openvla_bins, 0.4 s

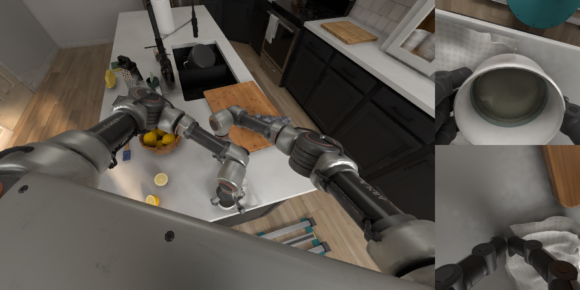R 29 72 783, 7 70 71, 100 -5 -5, 0, tips 0 -10 146, 23 92 138, 0 7 148, -23 94 136. L 40 225 677, 0 56 83, -90 36 -24, 81, tips 0 52 145, 23 -41 147, 0 -47 147, -23 -42 147. Base. Head 15 56. Camera 723, 0 -56 -83

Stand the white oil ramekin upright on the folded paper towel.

140 128 128 128 138 142 0 128 128 128 128 128 128 128 128 128 128 126 129 128 128 128 128 128 128 134 128 128 128 128 128 128 128 128 128 128 128 128 128 128 128 128 128
